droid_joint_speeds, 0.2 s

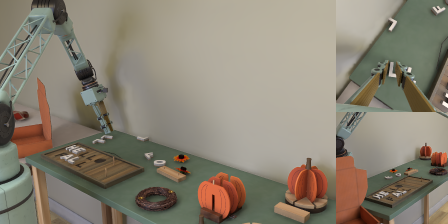R joints -34 55 84 -28 48 -60, 825 399 59, 15 -32 -93, -91 -42 0, 25. Torso joints 222. Camera -455 -1296 760, 69 67 -28, 69 -73 -3

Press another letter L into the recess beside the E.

[0.00, 0.03, -0.01, -0.01, -0.01, 0.01, 0.86, 0.000]
